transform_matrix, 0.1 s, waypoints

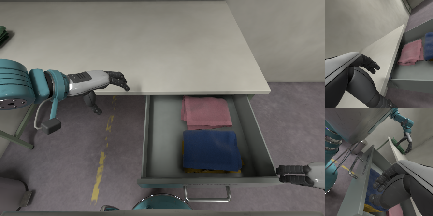R 234 -333 821, 13 18 -98, 24 95 21, 15, tips 15 31 124, 21 61 125, 4 62 125. L 440 148 897, 17 -17 -97, -68 70 -24, 90, tips 15 6 124, 21 -99 125, 4 -99 125. Base. Head 0 57. Camera 177 0 1255, 54 0 -84, 0 -100 0
right matrix: -0.963 0.240 0.126 0.234 0.260 0.949 0.181 -0.333 -0.076 0.207 -0.975 0.821; gripper: 0.015; thumb: 0.015 0.031 0.124; index: 0.021 0.061 0.125; middle: 0.004 0.062 0.125
left matrix: -0.717 -0.676 0.170 0.440 -0.697 0.696 -0.172 0.148 -0.002 -0.242 -0.970 0.897; gripper: 0.090; thumb: 0.015 0.006 0.124; index: 0.021 -0.099 0.125; middle: 0.004 -0.099 0.125
base: 0.000 0.000 0.000
head: 0.000 0.998

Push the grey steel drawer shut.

right matrix: -0.965 0.232 0.120 0.207 0.251 0.951 0.178 -0.308 -0.073 0.202 -0.977 0.808; gripper: 0.006; thumb: 0.015 0.035 0.124; index: 0.021 0.057 0.125; middle: 0.004 0.057 0.125
left matrix: -0.715 -0.678 0.170 0.441 -0.699 0.694 -0.171 0.148 -0.002 -0.241 -0.971 0.898; gripper: 0.089; thumb: 0.016 0.005 0.124; index: 0.021 -0.098 0.125
head: 0.000 0.990
